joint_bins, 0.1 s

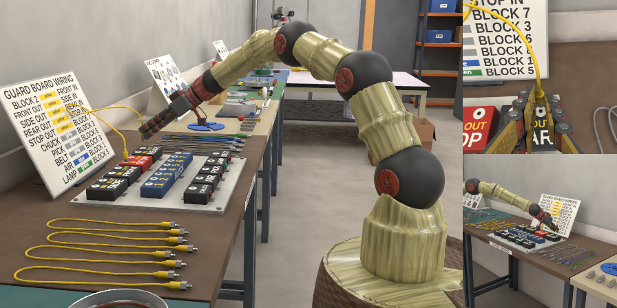R joints 72 37 27 50 61 45 -88, 476 -797 961, 75 -29 -60, -36 -93 0, 12. Torso joints 91. Base. Camera 573 812 1322, -22 -94 -27, -97 22 1

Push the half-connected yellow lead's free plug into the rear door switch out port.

128 129 129 127 129 128 125 1 128 128 128 128
